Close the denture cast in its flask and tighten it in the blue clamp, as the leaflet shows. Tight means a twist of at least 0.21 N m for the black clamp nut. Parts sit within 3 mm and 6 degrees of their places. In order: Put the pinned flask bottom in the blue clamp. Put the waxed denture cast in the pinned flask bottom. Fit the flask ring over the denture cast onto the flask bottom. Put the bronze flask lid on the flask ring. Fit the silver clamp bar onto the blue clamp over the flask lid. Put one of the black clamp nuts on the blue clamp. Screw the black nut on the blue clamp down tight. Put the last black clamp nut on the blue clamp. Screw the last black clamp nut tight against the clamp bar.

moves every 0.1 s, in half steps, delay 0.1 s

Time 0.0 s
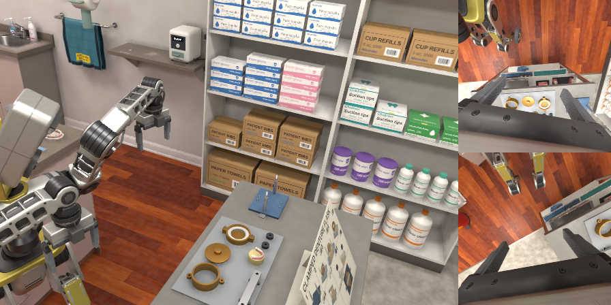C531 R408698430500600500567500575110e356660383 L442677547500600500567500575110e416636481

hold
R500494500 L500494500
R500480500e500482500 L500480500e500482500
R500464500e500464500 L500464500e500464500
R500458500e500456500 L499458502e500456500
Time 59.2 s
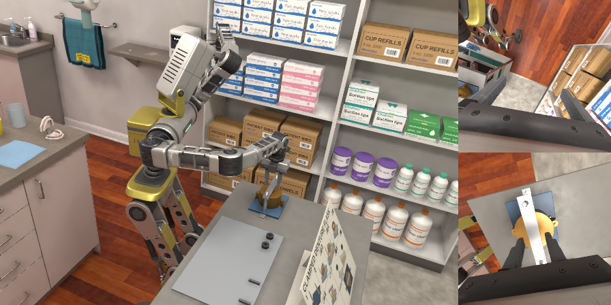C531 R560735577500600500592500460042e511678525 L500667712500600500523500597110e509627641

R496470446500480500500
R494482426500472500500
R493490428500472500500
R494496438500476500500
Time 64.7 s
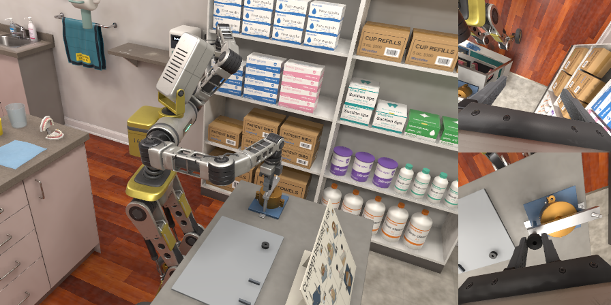C531 R554732563500600500550500587029e504677511 L500667711500600500523500597110e509627641

hold
R501500498
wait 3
R500506500
R498510499
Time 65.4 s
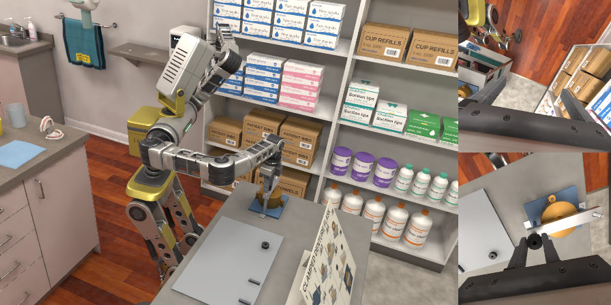C531 R554733563500600500550500587029e504678510 L500667711500600500523500597110e509627641

R498512499
R500508500
R500504500
R500502500
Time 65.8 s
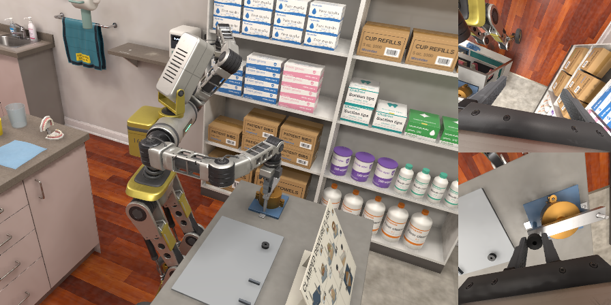C531 R553735563500600500550500586029e504679510 L500667711500600500523500597110e509627641

hold
hold
R500506500
R500512500
R500516500
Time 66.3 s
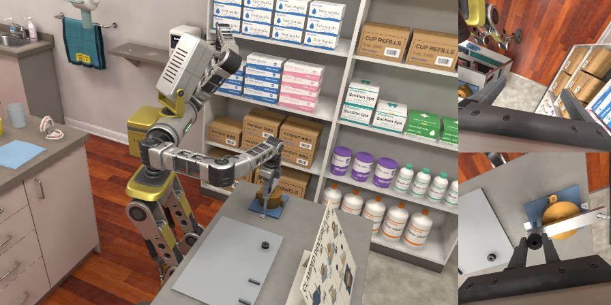C531 R553736563500600500550500587029e504679510 L500667711500600500523500597110e509627641

R500514500500508500500
R500508500500546500500
R500504500500588500500
R500504500500608500500e502492504
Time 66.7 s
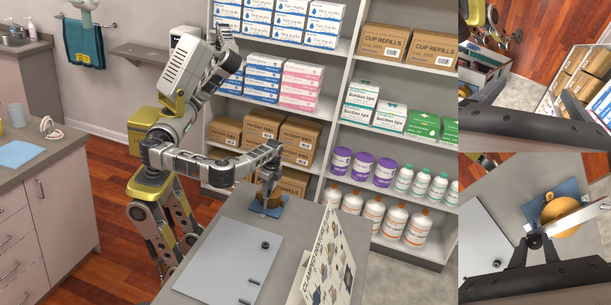C531 R554738563500600500576500565029e504680510 L500667712500600500523500597110e509627641

R500504500500612500500
R500502500500614500500
R500502500500614500500
R500502500500614500500
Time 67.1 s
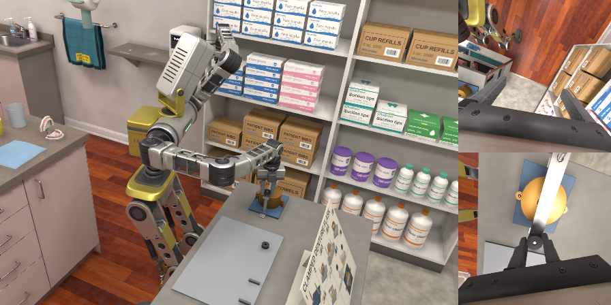C531 R554738563500600500599500488029e504679510 L500667711500600500523500597110e509626641

R500502500500612500500
R498502499500612500500e498492499
R498502499500612500500
R498502499500612500500
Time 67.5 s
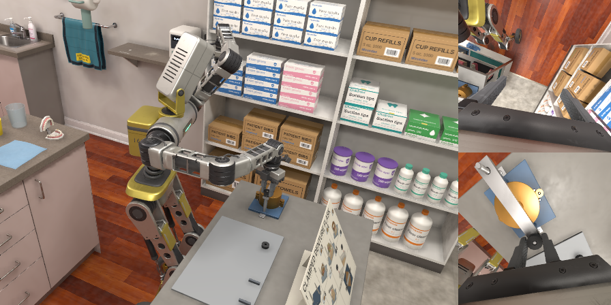C531 R554738563500600500557500418029e504677511 L500667712500600500523500597110e509626641

R498502499500612500500
R499502502500614500500
R499502502500614500500e499488502
R497502501500612500500
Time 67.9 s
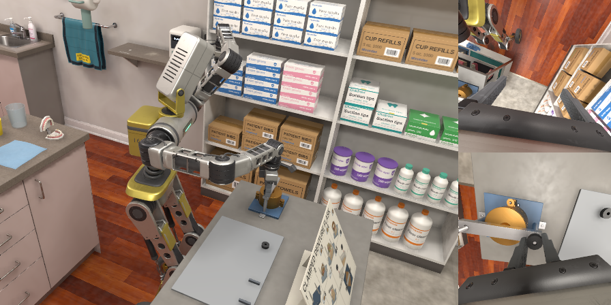C531 R554738562500600500477500403029e504676511 L500667711500600500523500597110e509626641

R497502501500612500500
R499502502500612500500
R499502502500612500500
R499502502500612500500
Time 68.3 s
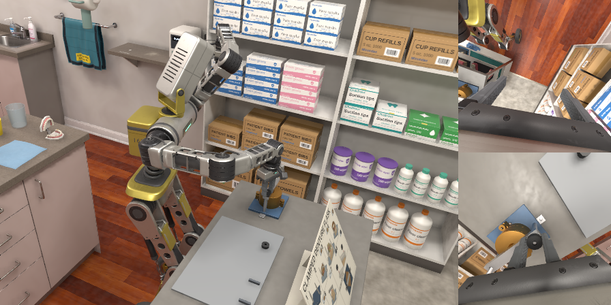C531 R554739562500600500412500452029e504674511 L500667711500600500523500597110e509626641

R499502502500612500500
R499502502500612500500e500486504
R499502502500606500500
R499502502500570500500
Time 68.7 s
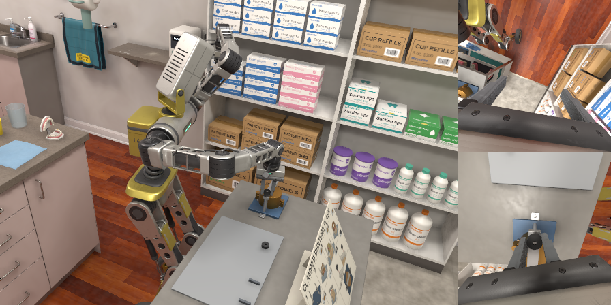C531 R554739562500600500403500522029e504673512 L500667711500600500523500597110e509626641

R499502502500532500510
R499502502500510500508
hold
hold
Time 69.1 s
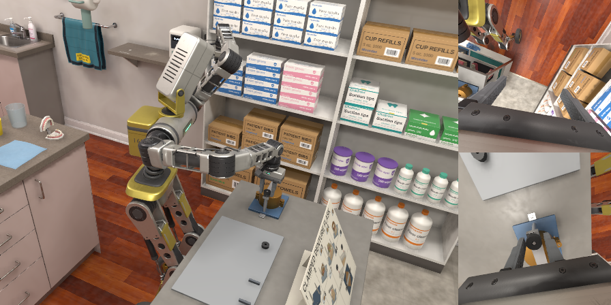C531 R553739563500600500410500545037e504672512 L500667711500600500523500597110e509627641

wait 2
R500498500500454500500
R500500500500408500500
R501500498500390500500
R501500498500388500500
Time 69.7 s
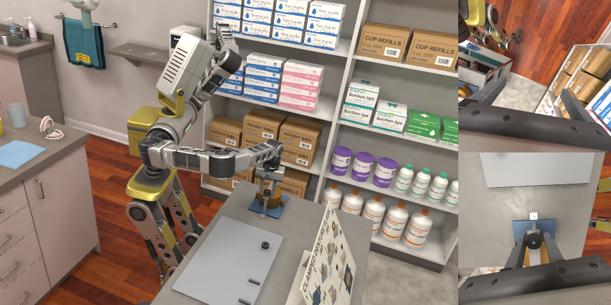C531 R553739563500600500400500503037e504673511 L500667711500600500523500597110e509627641

R500500500500388500500
R500500500500388500500
R500500500500388500500
R500500500500388500500
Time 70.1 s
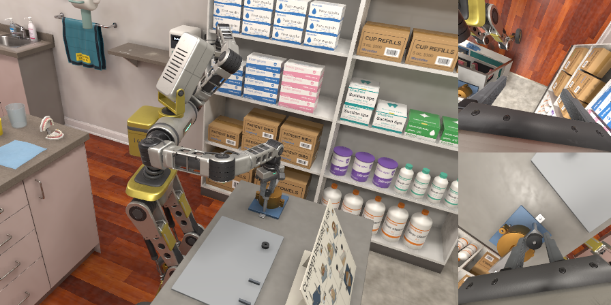C531 R553739563500600500424500435037e504675511 L500667711500600500523500597110e509627641

R500500500500386500500e500502500
R500500500500386500500
R500500500500388500500
R500500500500388500500
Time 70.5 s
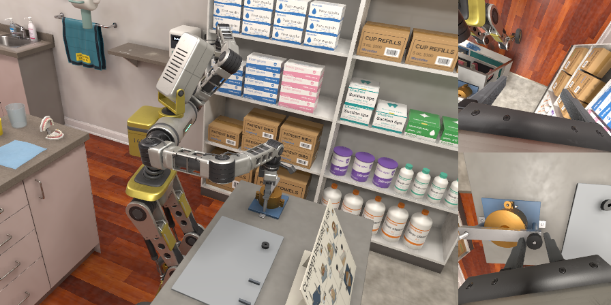C531 R553739563500600500508500400037e504677511 L500667711500600500523500597110e509627641

R500500500500388500500
R500500500500388500500
R500500500500388500500
R500500500500388500500
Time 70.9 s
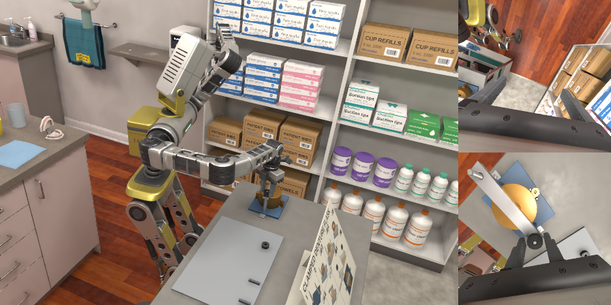C531 R554739563500600500579500439037e504679510 L500667711500600500523500597110e509627641

R500500500500388500500e500498500
R500500500500388500500
R500500500500388500500
R500502500500388500500
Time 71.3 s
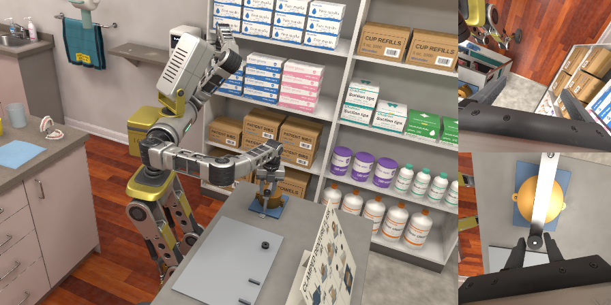C531 R554739563500600500598500518037e504679510 L500667712500600500523500597110e509627641

R500500500500388500500
R500500500499388502500
R500500500499388502500
R502500501500388500500
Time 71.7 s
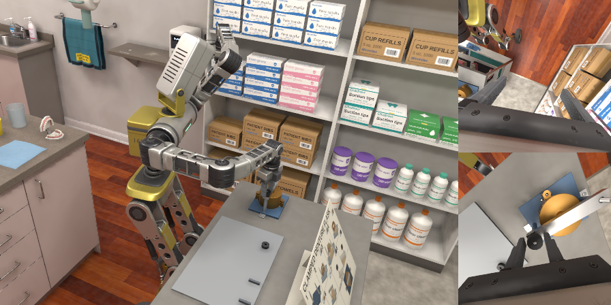C531 R553739562500600500552500585037e504681510 L500667711500600500523500597110e509627641

R500500500500388500500
R500500500500394500500
R500500500500434500500
R500500500500476500500
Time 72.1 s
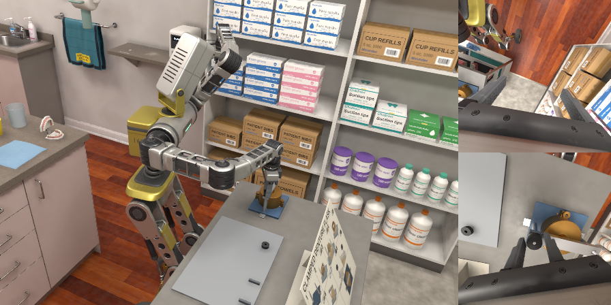C531 R554739563500600500484500599037e504681510 L500667711500600500523500597110e509627641

hold
R500500500500500500481
hold
hold
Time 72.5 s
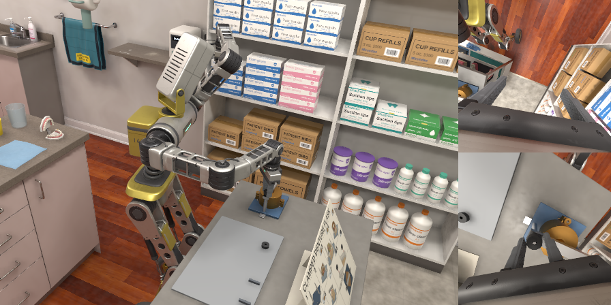C531 R554739563500600500473500596029e504682510 L500667711500600500523500597110e509627641

hold
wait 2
R500500500500546500500e498492499
R500500500500594500500
R500500500500612500500
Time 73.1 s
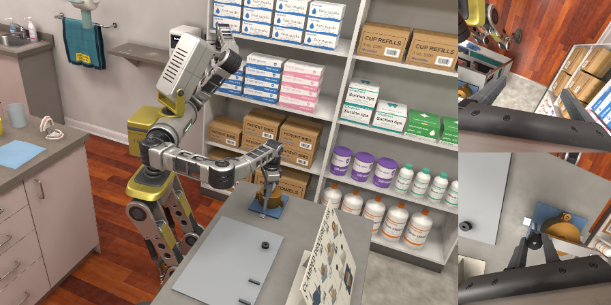C531 R554739563500600500496500600029e504681510 L500667711500600500523500597110e509627641

R500500500500612500500
R500500500500612500500
R500500500500612500500
R500500500500612500500
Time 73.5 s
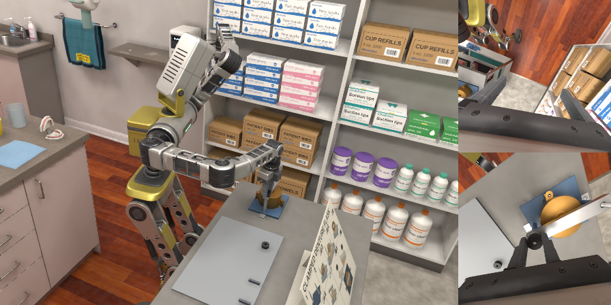C531 R554739563500600500578500562029e504680510 L500667711500600500523500597110e509627641

R500500500500612500500e498492499
R500500500500612500500
R500500500500612500500
R500500500500614500500
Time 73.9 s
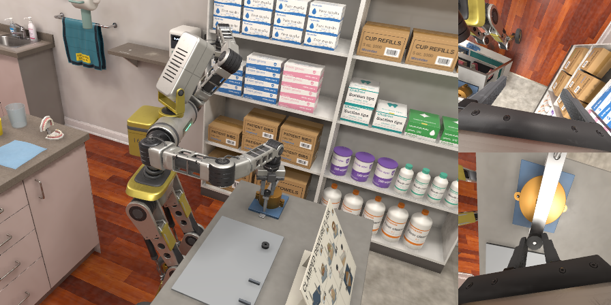C531 R554739563500600500599500484029e504679511 L500667711500600500523500597110e509626641

R500500500500614500500
R500500500500612500500e501490503
R500500500500612500500
R500500500500612500500
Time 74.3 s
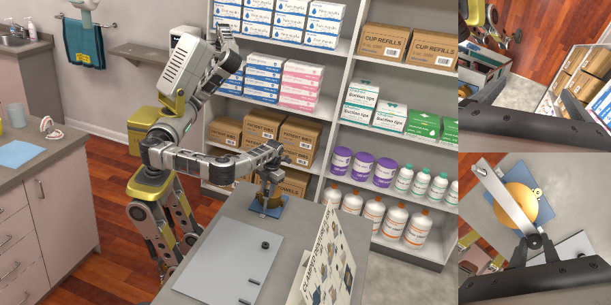C531 R554739563500600500554500416029e504678511 L500667711500600500523500597110e509627641

R500500500500612500500
R500500500500612500500
R500500500500612500500
R500500500500612500500e499486502
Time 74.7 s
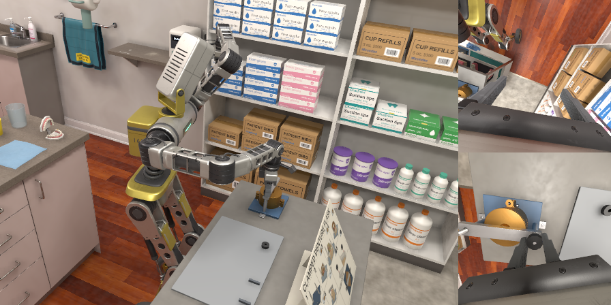C531 R554739563500600500484500401029e504677511 L500667711500600500523500597110e509627641

R500500500500614500500
R499500502500614500500
R499498502500612500500
R499498502500612500500
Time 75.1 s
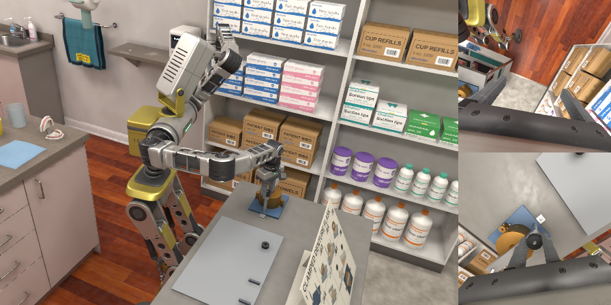C531 R554739562500600500410500456029e504674511 L500667711500600500523500597110e509626641

R500498500500612500500
R500498500500612500500
R500498500500604500500
R499498502500566500500
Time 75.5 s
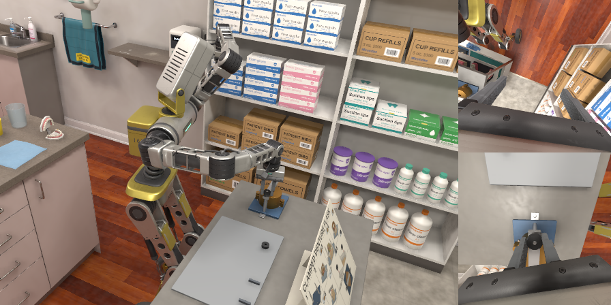C531 R554739562500600500403500526029e504673511 L500667711500600500523500597110e509626641

R499498502500524500510
R500498500500504500508
hold
hold
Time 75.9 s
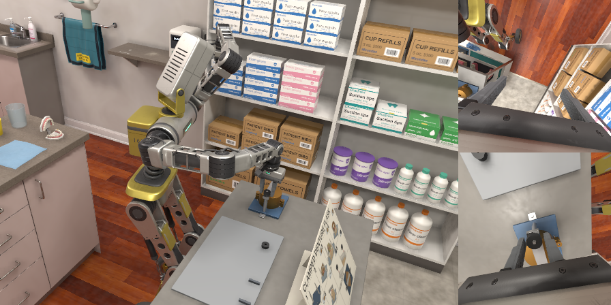C531 R554739563500600500411500545037e504673512 L500667712500600500523500597110e509626641

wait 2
R500500500500454500500
R500500500500408500500
R500502500500390500500
R500502500500388500500e500502500
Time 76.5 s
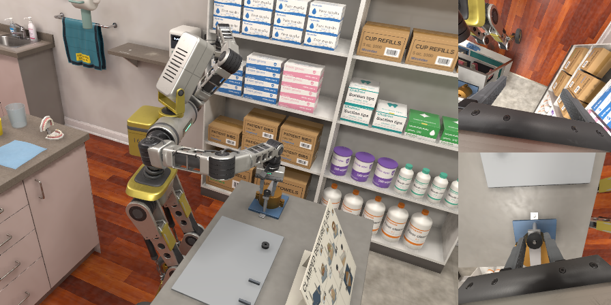C531 R554739563500600500400500503037e504674511 L500667711500600500523500597110e509626641

R500500500500388500500
R500498500500388500500
R500500500500388500500
R500500500500388500500
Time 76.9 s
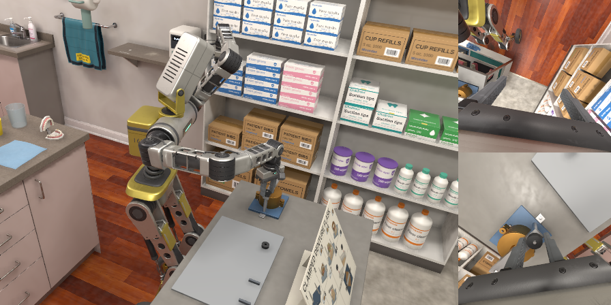C531 R554739563500600500424500435037e504675511 L500667711500600500523500597110e509626641

R500500500500386500500
R500500500500386500500
R500500500500388500500
R500500500500388500500
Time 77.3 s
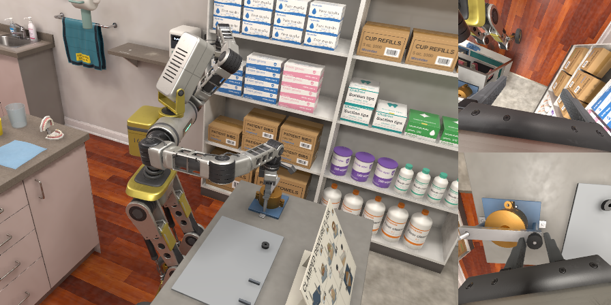C531 R554739563500600500508500400037e504677511 L500667711500600500523500597110e509626641

R500500500500388500500
R500500500501388498500
R500500500500388500500e500502500
R500500500500388500500
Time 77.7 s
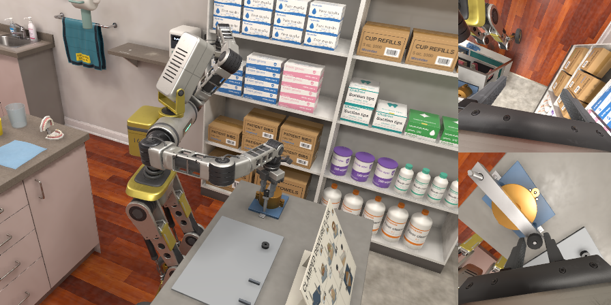C531 R554739563500600500573500431037e504679510 L500667711500600500523500597110e509626641

R499500502500388500500
R500500500500388500500
R500500500500388500500
R500502500500388500500
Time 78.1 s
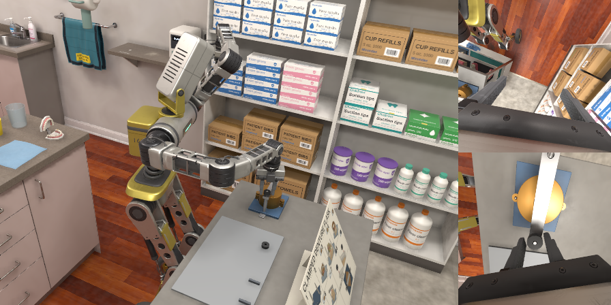C531 R554739563500600500600500508037e504679510 L500667711500600500523500597110e509626641

R500502500500388500500
R500500500500388500500e500500500
R500498500500388500500
R500498500500388500500
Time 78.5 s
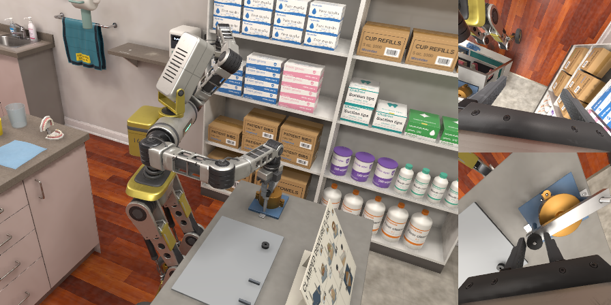C531 R554739563500600500552500585037e504681510 L500667711500600500523500597110e509626641

R500500500500386500500
R500500500500394500500
R500500500500434500500
hold
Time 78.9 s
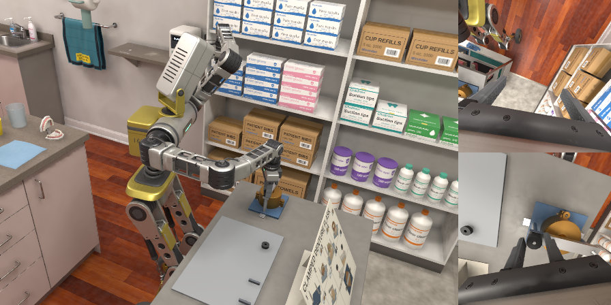C531 R554739563500600500483500599037e504681510 L500667711500600500523500597110e509626641

hold
R500502500500500500481
hold
hold
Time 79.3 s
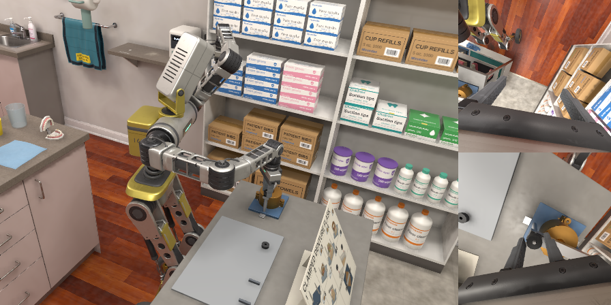C531 R554739563500600500473500596037e504682510 L500667711500600500523500597110e509626641

hold
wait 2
R500500500500546500500
R500500500500594500500e502490504
R500500500500612500500
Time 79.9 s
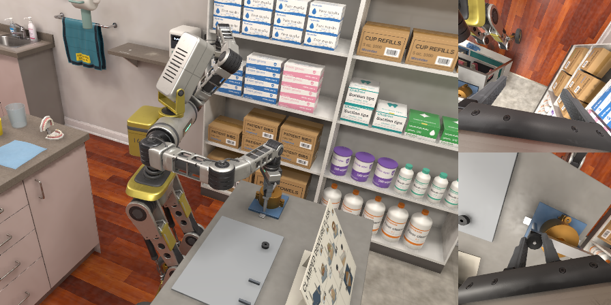C531 R554739563500600500496500600029e504681510 L500667711500600500523500597110e509626641

R500500500500612500500
R500500500500612500500
R500500500500612500500
R500500500500612500500
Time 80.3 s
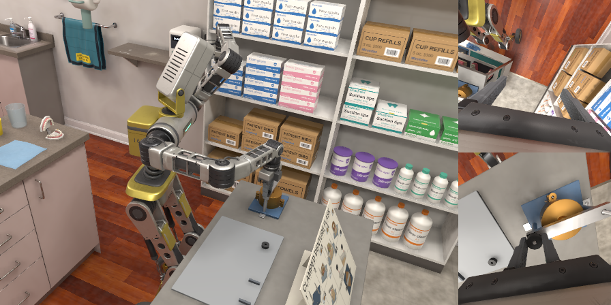C531 R554739563500600500572500570029e504680510 L500667711500600500523500597110e509626641

R500500500500612500500
R500500500500612500500
R500500500500612500500e501490503
R500500500500614500500
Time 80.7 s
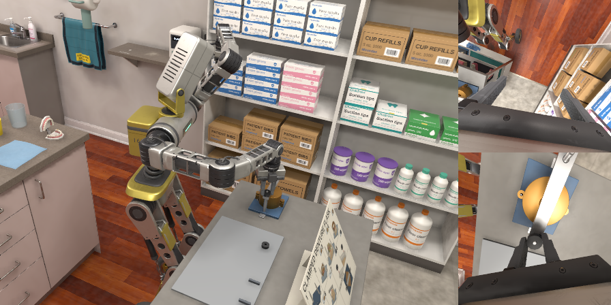C531 R554739563500600500600500504029e504680510 L500667711500600500523500597110e509626641

R500500500500614500500
R500500500500612500500
R500500500500612500500
R500500500500612500500
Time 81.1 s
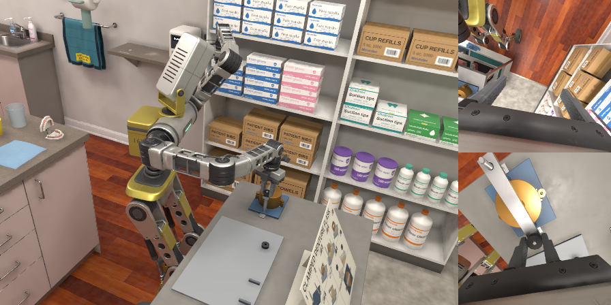C531 R554739563500600500562500422029e504678511 L500667711500600500523500597110e509627641

R500500500500612500500
R500500500500612500500e499486502
R500500500500612500500
R500500500500612500500
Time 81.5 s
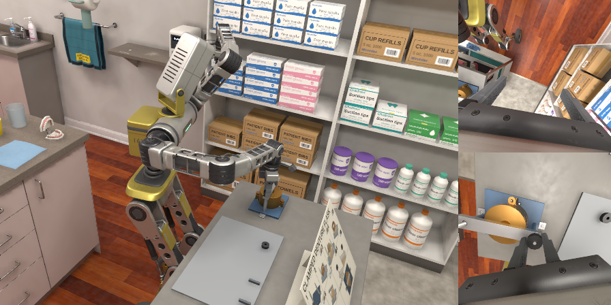C531 R554739563500600500494500400029e504677511 L500667711500600500523500597110e509627641

R500500500500614500500
R500500500500614500500
R500500500500612500500
R500500500498612499500
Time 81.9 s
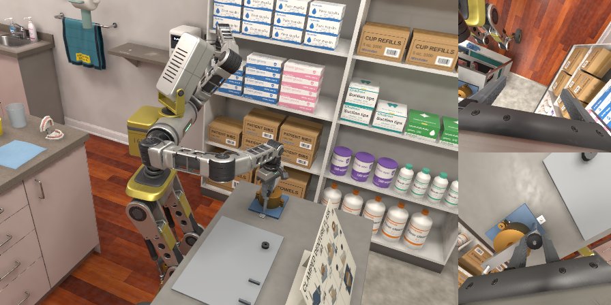C531 R554739563500600500421500438029e504675511 L500667711500600500523500597110e509627641

R500500500498612499500
R500500500500612500500
R500500500500604500500
R500500500500566500500
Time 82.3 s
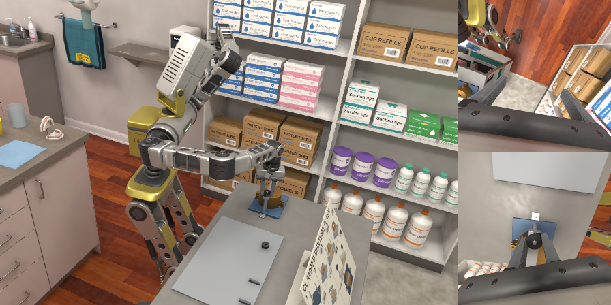C531 R554739563500600500403500526029e504673512 L500667711500600500523500597110e509627641

R500500500500526500510
R500500500500504500508
hold
hold
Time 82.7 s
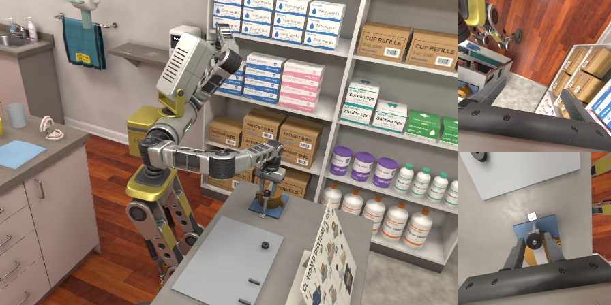C531 R554739563500600500411500545039e504673512 L500667711500600500523500597110e509627641

hold
hold
hold
hold
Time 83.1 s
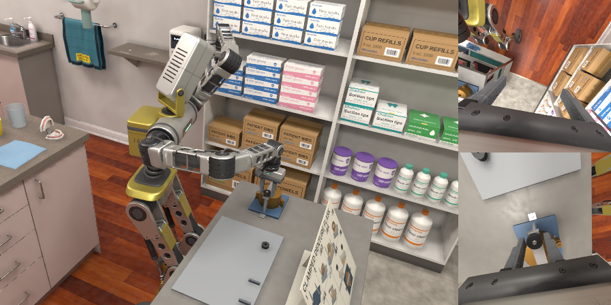C531 R554739563500600500410500544037e504673512 L500667711500600500523500597110e509627641

hold
R500500500500454500500e498496499
R500500500500408500500
R500500500500390500500
R500500500500388500500
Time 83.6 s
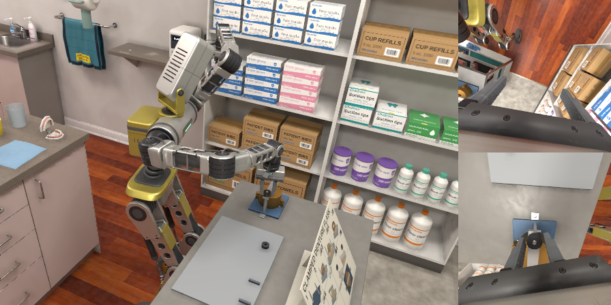C531 R554739563500600500400500492037e504674511 L500667712500600500523500597110e509626641

R500500500500388500500
R500500500500388500500
R500500500500388500500
R500500500500388500500
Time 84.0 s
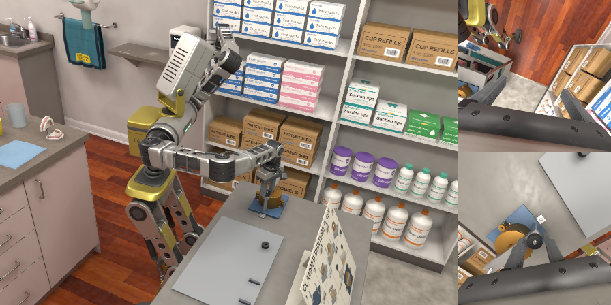C531 R554739563500600500431500427037e504675511 L500667711500600500523500597110e509626641

R500500500500388500500
R500500500500388500500
R500500500500386500500
R500500500500386500500e500500500
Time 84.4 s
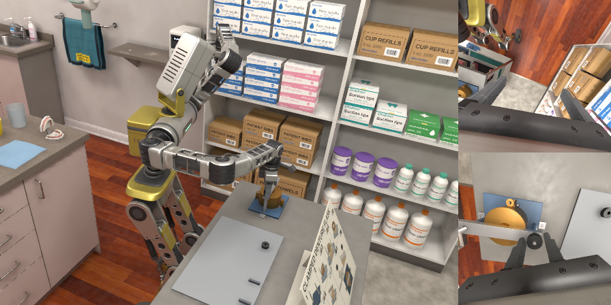C531 R554739562500600500508500400037e504677511 L500667711500600500523500597110e509626641

R500500500500388500500
R499500502500388500500
R499500502500388500500
R500500500500388500500
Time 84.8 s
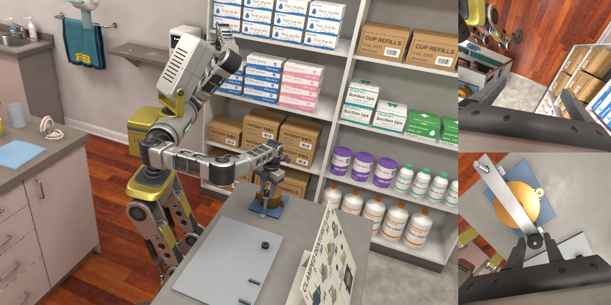C531 R553739563500600500580500439037e504678511 L500667711500600500523500597110e509627641

R500500500500388500500
R500500500500388500500
R500500500500388500500
R500500500499388502500
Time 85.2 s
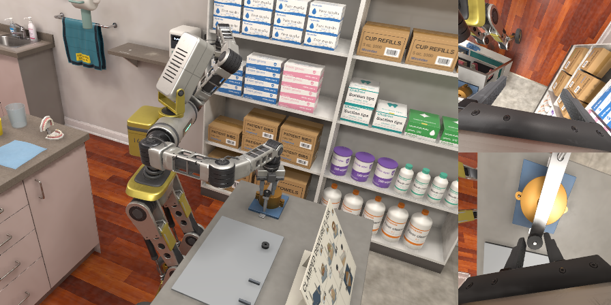C531 R554739563501600500596500529037e504680510 L500667711500600500523500597110e509627641

R500500500499388502500
R500500500500388500500e500498500
R500500500500388500500
R500500500500388500500
